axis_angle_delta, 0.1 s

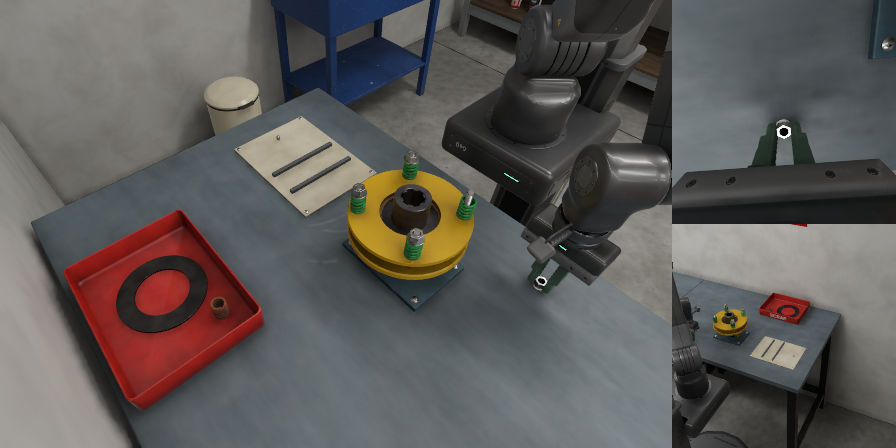R 365 238 16, 0 0 -100, -3 -100 0, 16. Base. Camera 843 299 581, -41 -49 -77, -76 65 -1

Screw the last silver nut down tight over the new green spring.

position: 0.1 -0.1 1.6; rotation: -0.01 0.01 1.00 7.3; gripper: 0.8
base: 0.0 0.0 0.0
